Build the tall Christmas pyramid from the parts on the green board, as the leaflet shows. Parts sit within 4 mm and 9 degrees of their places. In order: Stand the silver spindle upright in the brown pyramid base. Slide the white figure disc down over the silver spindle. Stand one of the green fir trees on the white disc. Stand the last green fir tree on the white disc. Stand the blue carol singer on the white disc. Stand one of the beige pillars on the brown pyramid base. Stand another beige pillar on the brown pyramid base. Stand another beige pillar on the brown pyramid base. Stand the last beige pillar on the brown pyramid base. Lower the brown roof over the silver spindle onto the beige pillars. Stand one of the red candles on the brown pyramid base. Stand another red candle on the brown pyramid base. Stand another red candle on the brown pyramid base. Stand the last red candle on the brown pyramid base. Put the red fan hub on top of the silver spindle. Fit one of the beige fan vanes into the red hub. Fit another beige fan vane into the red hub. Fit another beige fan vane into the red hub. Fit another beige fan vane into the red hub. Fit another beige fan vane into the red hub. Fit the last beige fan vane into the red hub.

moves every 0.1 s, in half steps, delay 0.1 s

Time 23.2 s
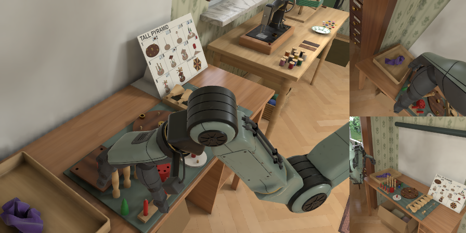C539 R491624342500600500410500543115t519487648i527625649m505626650r484626645e580625353

hold
R500494500
R500480500e500482500
R500466500e500466500
R500462500e503460501
R503470501e503468501
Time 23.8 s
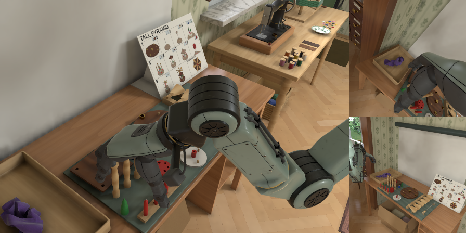C539 R491618342500600500410500543115t519487648i527625649m505626650r484626645e579621353

hold
hold
R498500501
hold
hold
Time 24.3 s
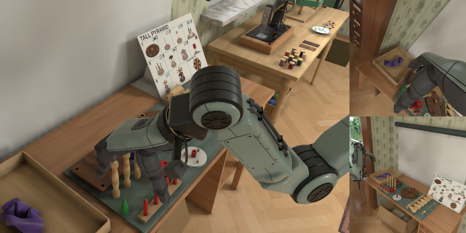C539 R491616342500600500410500543115t519487648i527625649m505626650r484626645e580617353

hold
B507500493
B519500481
B532499466
R489506510 B542498455
B549498449
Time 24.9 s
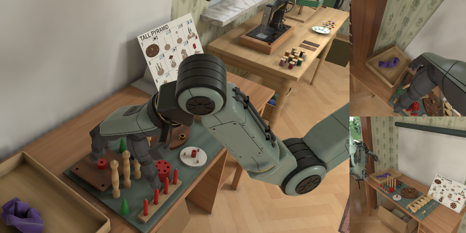C539 R484615354499600501412499548115t519487648i527625649m505626650r484626645e572617361

R499500505 B551498448
B549498449
B542498455
B532499466
B519499481
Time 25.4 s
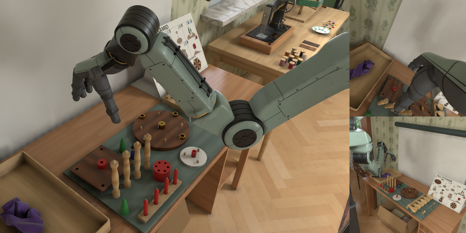C539 R461616404500600500423500563115t519487648i527625649m505626650r484626645e550617393

R506496492
R506496489
hold
hold
hold
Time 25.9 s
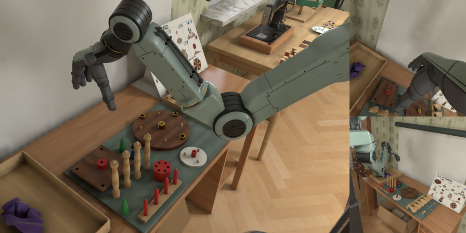C539 R459615412500600500425500566115t519487648i527625649m505626650r484626645e547617399

hold
hold
hold
hold
Ri498500500m500485500r500494501
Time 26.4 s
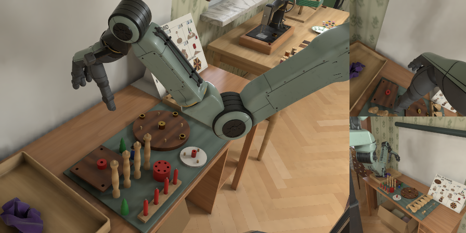C539 R459616412500600500425500566115t519487648i527625649m505626650r484626645e547617399

Ri495500500m500453488r500468498
Ri494500499m502433460r501430472
Ri494500499m503446443r502431442
Rm503475454r506461442
Rr503490465
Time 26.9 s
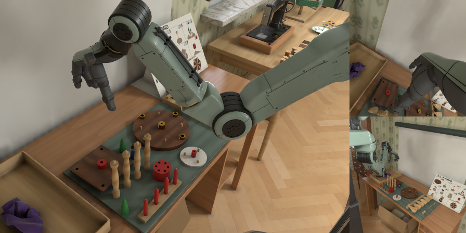C539 R459616412500600500425500566085t519487647i521625648m507558612r484557618e547617399

Rm500499494r500501488
Rr500500494
hold
hold
hold
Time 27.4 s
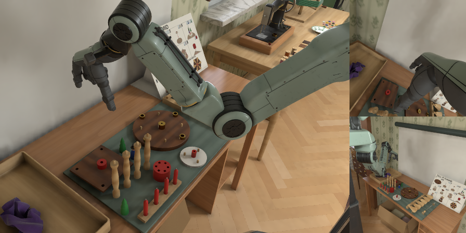C539 R459616412500600500425500566083t520487647i519625648m508552590r487549580e547617399

hold
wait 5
R512508514500502500500t500502501i500492502
R523518530t500505501i500488502
R539530548500504497500t500508501i500486501
R551540562499508496500t500511501i500488500
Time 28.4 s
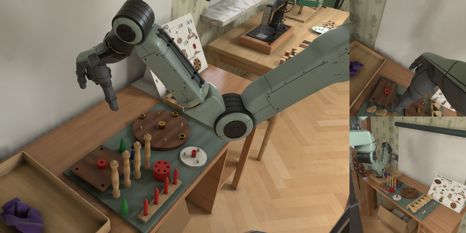C539 R461618415500600500425500567078t520488648i519618650m508552590r487548580e549619400

R557546572499508496500t500510501i500490500
R560548575500508494500t500507499i500490500
R561546577500510494500t500505498i500489500
R561546577499512493500t500507499i500489500
R560546575501516492500t500509500i500489500
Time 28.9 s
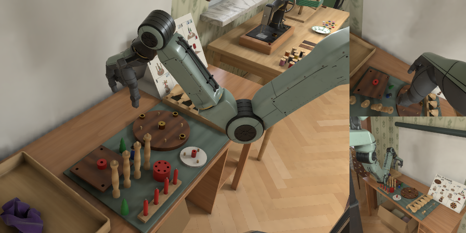C539 R477630435504600499431503572054t520502649i519599650m508552590r487548580e561629409

R560546575501518492500t499510500i500489500
R561544577501518492500t500511500i501489500
R561544577499520490500t500512500i500495500
R561544577499522487500t500511500i500496500
R562544578501524486500t500511500
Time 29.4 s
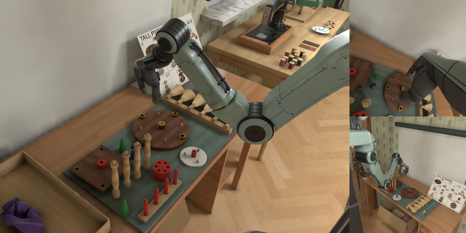C539 R494642456511599497444509583032t520517649i520584650m508552590r487548580e573635416

R562544578501526486500t500501500i500499500
R561542577499528487500t501505499i501491498m500500498r500500499
R563542575501530486500t500501500i500499500m500501500r499500500
R565542576500530484500t500504500r500500501
R567542574500530484500t500503501m500500501r500500501
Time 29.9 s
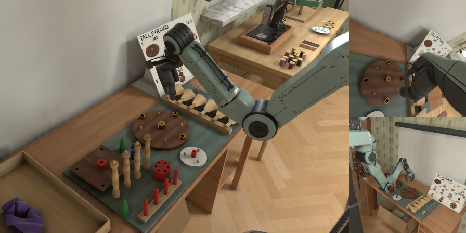C539 R511654477522597492469515594019t520527648i521578649m508552589r487548579e579637423

R567540574500530484500t500506499i501494499m500500499r500500499
R569538573500530484500t501514497i502485496m500500496r500500496
R571538573501530486500t500501500i500501500m500500501r500500499
R574538571501530486500m500500502r500500501
R576538569500530484500m500500502
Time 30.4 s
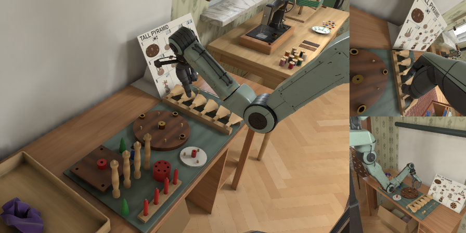C539 R531665497532593482499519598006t520537647i522572648m508553587r486548577e582636431

R576536566501530483500
R578536565501530483500
R579536567501530486500
R579536567501530486500
R579536567500530484500
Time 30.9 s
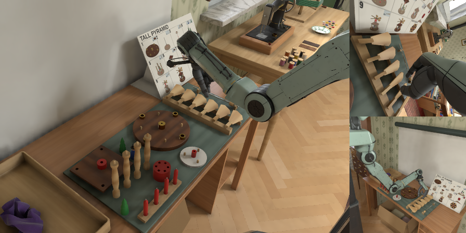C539 R553675515538588471530518594017t520531649i521581650m508553589r486549579e584633441

R578534565500530484500
R575534562501528486500
R567532553502524487500
R549530529503514492500
R526526506502506496500
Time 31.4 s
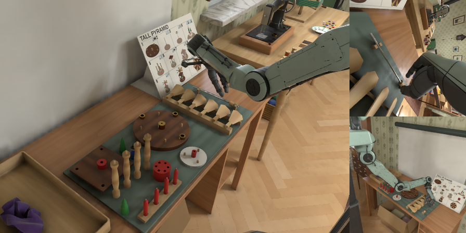C539 R574685531540582458557513581017t520531649i520581650m508553589r486549579e584625457

R509516495
hold
R499500498
hold
hold
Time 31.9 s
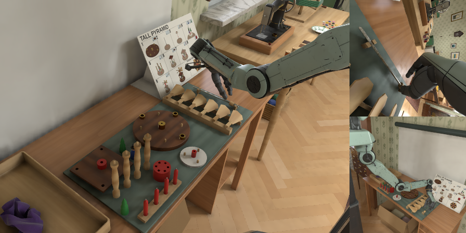C539 R577688531540581458559512580017t520531649i520581650m508553589r486549579e585625458

hold
hold
R505506493
R511514485
R516524481
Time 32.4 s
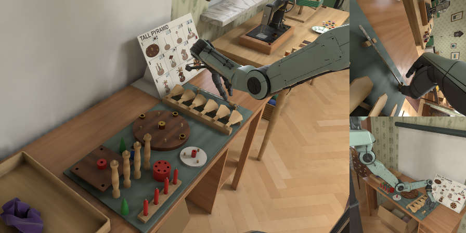C539 R578689530540581458559512580017t520531649i520581650m508553589r486549579e586625457

R515528484t500501500i500499500
R514526485t500504500i500498500
R509518489t500508499i500494499m500500498r500500498
R505510493t500503500i500498500m500500501r500500501
R503506497t500504500i500497500m500500501r500500501
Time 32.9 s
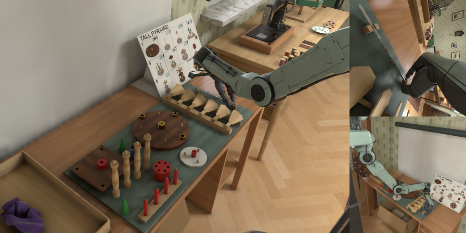C539 R582696527540581458559512580010t520536648i521578649m508553588r486549579e589629453

Ri500498501
R500502500t500503500i500497500
Rt500499500i501496500
Ri501495500
hold
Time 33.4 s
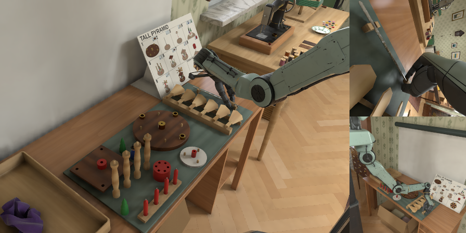C539 R582696526540581458559512580008t520537649i521575650m508553590r486549580e589630453

Rt500508498i500495498m500500499r500500499
Rt501517496i501489496m500499496r500500496
Rt502523493i503484493
Rt502520494i503483494m500500496r500500496
Rt502520494i503482494m500500496r500500497
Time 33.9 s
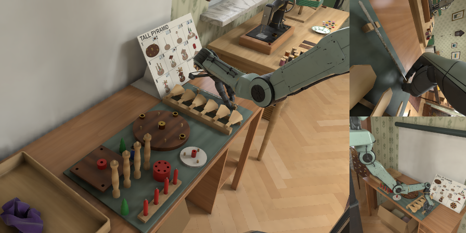C539 R582696526540581458559512580004t520540648i522573650m508552586r486549576e589630453

Rm500500496r500500497
Rm500500496r500501497
R500496500i503481493m500500496r500501497
R500480500
R500462500501500502500m500500496r500501497
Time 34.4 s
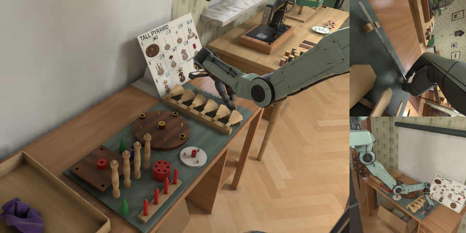C539 R582696526540581458559512580004t520540648i521573650m508552580r486550572e589630452

R498448494502496509500
R494442487502492517500
R489446481501488526500m500502498r500501498
R486454478501486531500
R485462476499484533500
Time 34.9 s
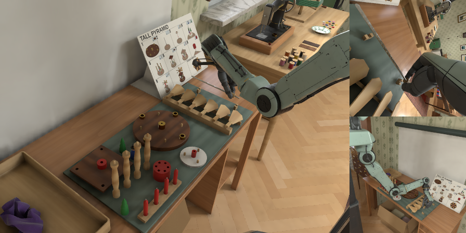C539 R579682524530588462551519584004t519540648i521573650m508554576r486551568e594635446

R483464478500484534500
R476466476500486534500
R471470472500486534500
R461476467500484534500
R453480464500484534500
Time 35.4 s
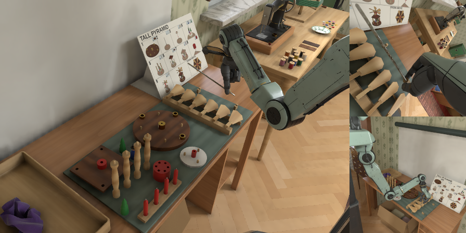C539 R572673517506594466530530590005t519540648i521573650m508554575r486551568e601640438

R439484460500484534500
R427490455500486534500
R417494450502486536500
R413498448502484536500
R413500448502484536500
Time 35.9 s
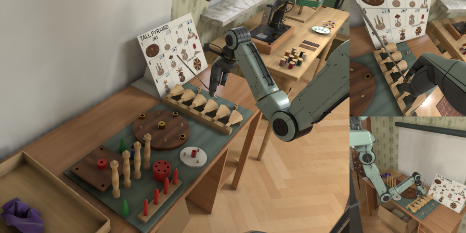C539 R552670504481593467505534594005t519540648i521573650m508554575r486551568e605644429

R411500450500486537500
R410500448500486537500
R411500450502484536500
R418502454502484536500
R428508459499486535500
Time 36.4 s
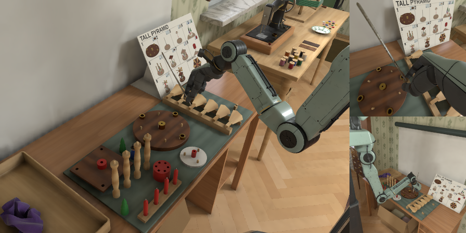C539 R527669490458583464480530593004t519540648i521573650m508554575r486551568e608646420

R441514466500486537500t503519493
R452518472502484536500
R460522479502484536500
R467526483500486537500
R473528487500486537500
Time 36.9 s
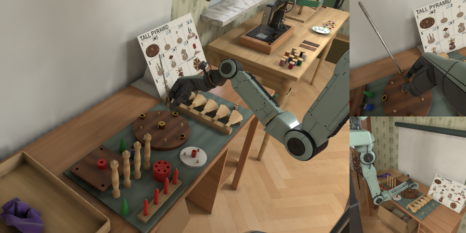C539 R511672482440567456457519588004t520540648i521573650m508554575r486551568e612648414

R477530488502486536500
R483534493501490526500
R493536498501496513500
R497526500
hold
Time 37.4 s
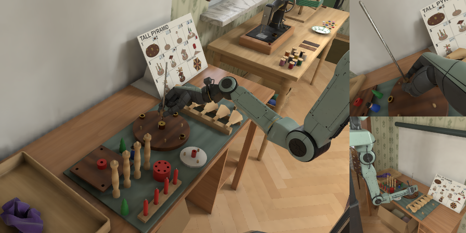C539 R506679479431552451446507584004t520540648i521573650m508554575r486551568e614648413

hold
hold
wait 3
R500502500
R502504499
R500506497503500500500
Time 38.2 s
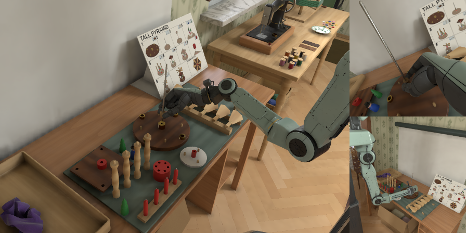C539 R506680479430552451446507584004t520540648i521573650m508554575r486551568e614648412

R500506497
R500506497503500500500
R502504499
R500504500
R500504500
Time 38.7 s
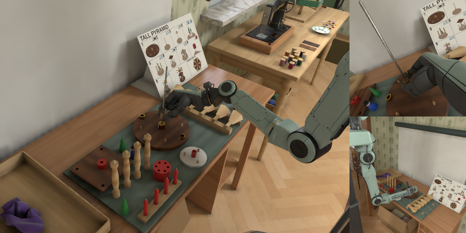C539 R507682479430553452446506584004t520540648i521573650m508554575r486551568e614648412

R500504500
R500504500
R500506500
R500508500
R500508500t504519494
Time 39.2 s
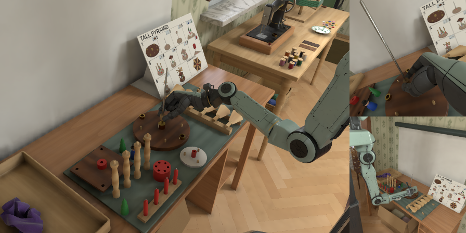C539 R506683479430553452446506584004t520540648i521573650m508554575r486551568e614648412

R499508498
R500508497
R502508499
R502510499
R500510500
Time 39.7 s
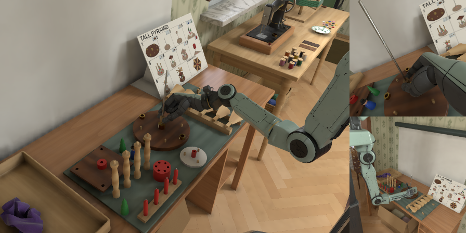C539 R506686478430553452446505584005t520540648i521573650m508554575r486551568e614648412

R500508500
R500508500
R500508497
hold
hold
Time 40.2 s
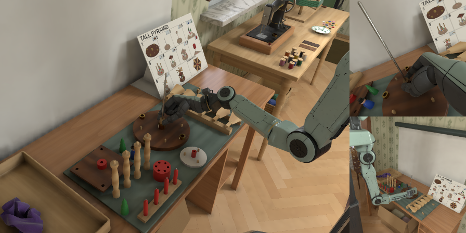C539 R506688478430553452446505584005t520540648i521573650m508554575r486551568e614648412

R500502500t503516495i503484495
Rt501507498i501493498
Rt499500500i499500500
Rt499499500i499501500
Rt500499500
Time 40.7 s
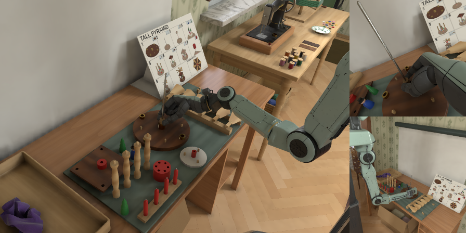C539 R506688478430553452446505584007t520539648i521574650m508554575r486551568e614648412

R500502500i500501500
Rt500498500i500502500
Rt500494500i500506500m500500502r500499502
Rt499493500i499507500m500500505r500499506
Ri499505500m500499505r500497508
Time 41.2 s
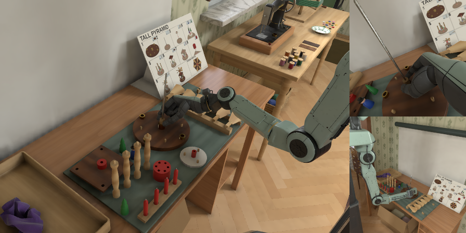C539 R506688478430553452446506584013t520534649i521578650m508554576r486551569e614648412

Rm500498509r500498508
Rm500499508r500499506
R501498502
R510492505r500500502
R518486511m499500502
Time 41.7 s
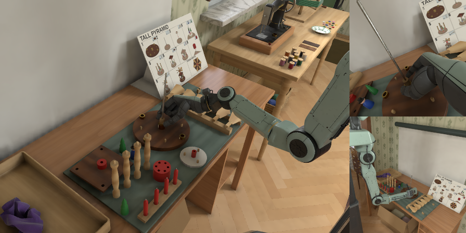C539 R507688479430553452446506584018t519531648i520582650m508553587r486548579e614648412

R527478519
R532472522m500500502
R524472516
R511476506m500500501
R503488503
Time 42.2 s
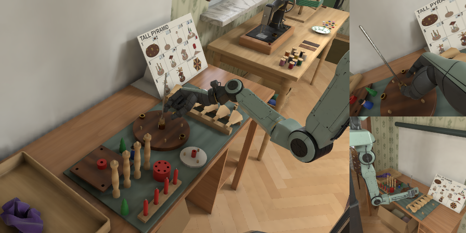C539 R513681483430553452446506584018t519530648i520582650m508553589r486548579e615648412

hold
R500500500
hold
hold
R499492498e500492500
R499476498e500476500
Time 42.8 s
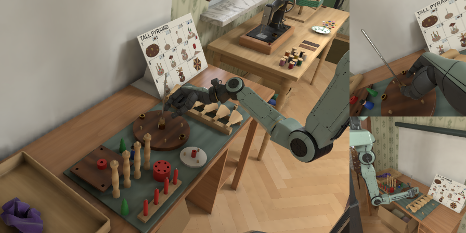C539 R513680483430553452446506584018t519530648i520582650m508552589r486548579e615648412

R500460500e500462500
R500450500e500458500
R500450500e500458500
R500454500e500458500
R500458500e500458500
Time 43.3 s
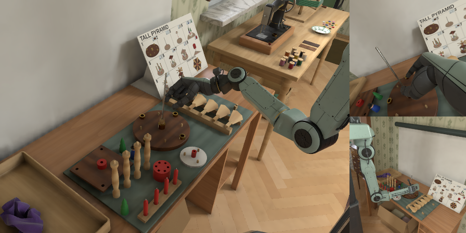C539 R513668483430553452446506584018t519530648i520582650m508552589r486548579e615639412

R500460500e500458500
R500460500e500458500
R500466500e500458500
R500480500e500468500
hold
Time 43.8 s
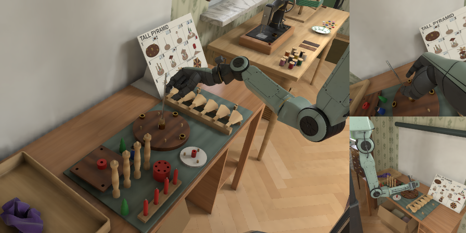C539 R513658483430553452446506584018t519530648i520582650m508552589r486548579e615627412

hold
hold
hold
hold
R503500495500508497500t500501500i500498500
R505502490500518494500t501504499i501494499m500500499r500500499
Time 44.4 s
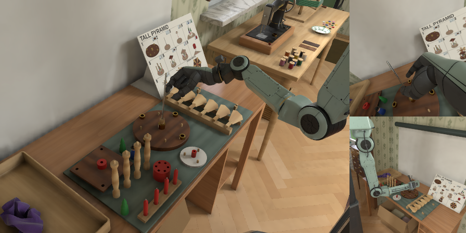C539 R513658483430553452446506584018t519530648i520582650m508552589r486548579e615625412

R508504485499526493500t500501500i500498500m500500501r500500501
R511504480499532493500t500502500i500497500m499500500r500500501
R513504478498534491500t500499501i500502501m500500501r500500501
R511504480499534490500i500501500
R508504482501532492500
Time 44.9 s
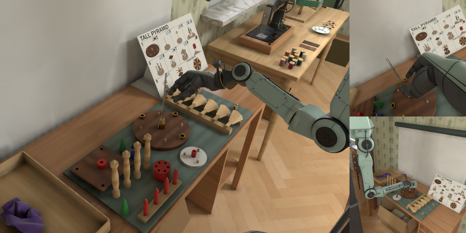C539 R516659480425558469469510595014t520533648i521579650m507552590r486548580e622626400

R508504482499532493500
R508504482499530493500
R508504482498528491500
R508504482498528491500
R509506479499530493500
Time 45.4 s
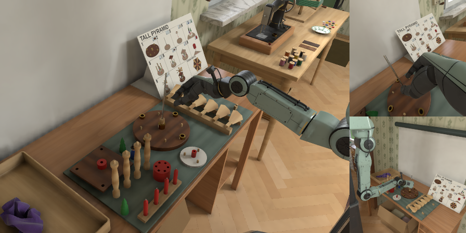C539 R518661475424564491498512599015t520532649i521580650m508552590r486548580e631625394

R510508475499530493500
R514512467499532490500
R517516456499534490500
R522522443498534491500
R527528434498532491500
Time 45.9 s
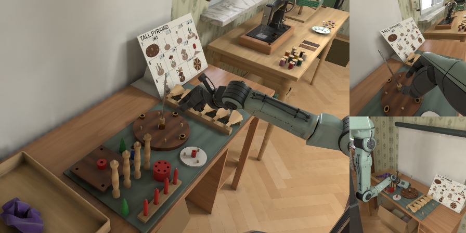C539 R522664468430570513529511595015t520532649i521580650m508552590r486548580e635625396

R529532430498530491500
R531534428498530491500
R529534433496532490500
R525534441498534489500
R521532448498534489500
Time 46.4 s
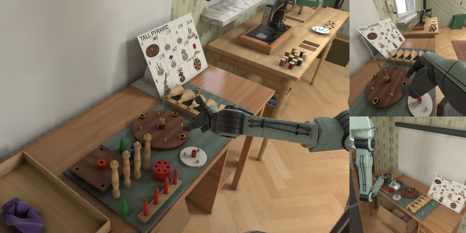C539 R531671450442575533557508582015t520532649i521580650m508552590r486548580e635625402

R519530457495534488500
R517528464495534488500
R515526468495534488500
R515526471495534488500
R513526473495534488500
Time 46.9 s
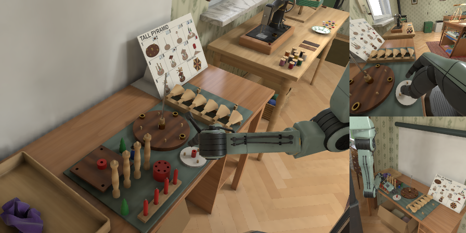C539 R537679439462579548580503559015t520532649i521580650m508552590r486548580e620626402

R508528482495528491500
R500530500498516494500
R498522507497506497500
R500510506
hold
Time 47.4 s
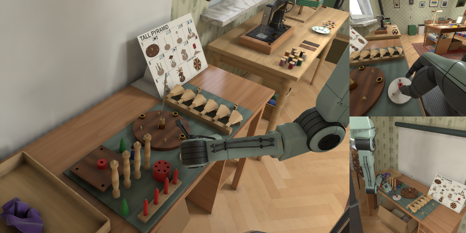C539 R539686437476581553591499542015t520532649i521580650m508552590r486548580e609625401

hold
hold
hold
hold
R497510503500498500500
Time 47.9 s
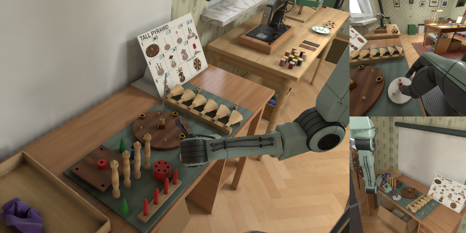C539 R539686437476582552591499542015t520532649i521580650m508552590r486548580e609625401

R494520508499496498500
R491528514
R489530518t500502500i500498500
R492526518t500505499i500497499m500500499r500500499
R495520512t500502500i500499500r500500499
